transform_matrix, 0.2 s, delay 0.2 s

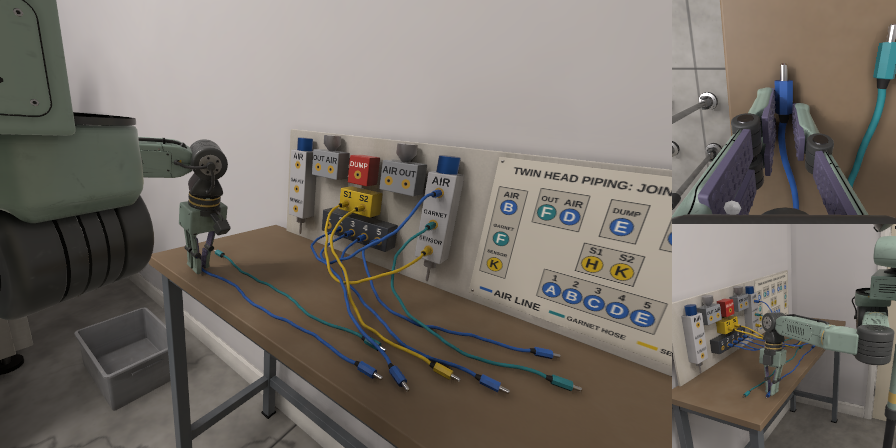R 518 306 24, 0 20 -98, 100 0 0, 13. Base. Camera 166 -353 353, 76 58 -29, 63 -77 8
matrix: 0.001 1.000 0.001 0.518 0.981 -0.001 0.196 0.306 0.196 0.001 -0.981 0.024; gripper: 0.013
base: 0.000 0.000 0.000

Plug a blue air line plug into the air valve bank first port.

matrix: 0.130 0.991 0.021 0.543 0.972 -0.132 0.195 0.285 0.196 -0.005 -0.981 0.083; gripper: 0.000
